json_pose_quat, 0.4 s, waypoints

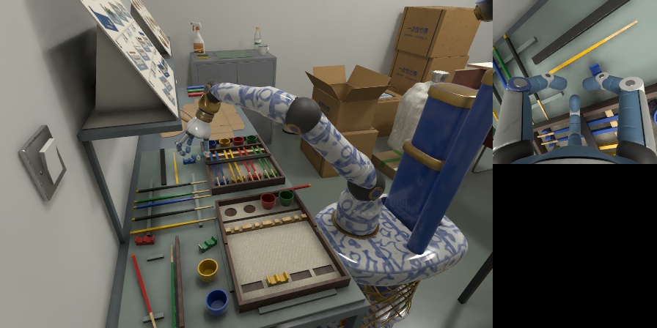R 599 -291 68, 46 4 -89, -76 -49 -42, 26, tips 0 -22 133, 18 11 132, -18 10 132. Base. Camera 606 573 569, -21 -81 -54, -97 26 0
{"arm": {"position": [0.599, -0.291, 0.068], "rotation": [0.136, -0.840, 0.487, -0.195], "gripper": 0.026, "thumb": [0.000, -0.022, 0.133], "index": [0.018, 0.011, 0.132], "middle": [-0.018, 0.010, 0.132]}, "base": [0.000, 0.000, 0.000]}

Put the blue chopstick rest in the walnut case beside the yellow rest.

{"arm": {"position": [0.616, -0.327, 0.044], "rotation": [0.173, -0.698, 0.674, -0.173], "gripper": 0.027, "thumb": [0.000, -0.021, 0.133]}}
